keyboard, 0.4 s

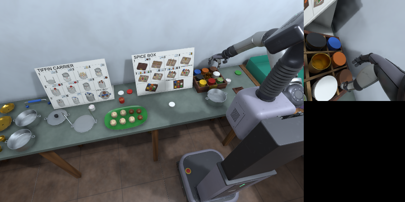R 450 804 979, 0 100 0, -67 0 74, 58, tips 13 4 105, 20 75 105, 5 75 105, -8 33 56. Base. Camera 916, -2 78 62, 100 2 0

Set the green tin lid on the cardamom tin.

> d94 f5 w12 e16
